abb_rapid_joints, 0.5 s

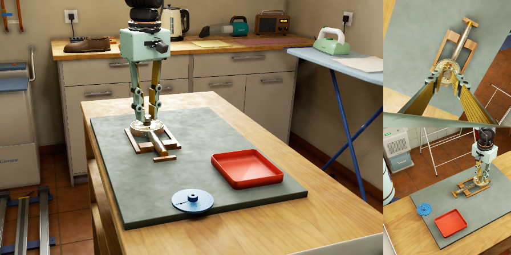R joints 40 39 103 0 38 124, 619 -493 84, 0 0 -100, -29 96 0, 29. Torso joints 114. Camera -480 -229 483, 87 -32 -37, -34 -94 2
MoveAbsJ [39.9,39.2,103.2,0.0,37.6,123.6], vmax, fine, tool0;
g_MoveTo 28.9;
Set_torso [114.0];

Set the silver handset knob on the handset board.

MoveAbsJ [39.9,39.2,103.2,0.0,37.6,115.6], vmax, fine, tool0;
g_MoveTo 17.8;
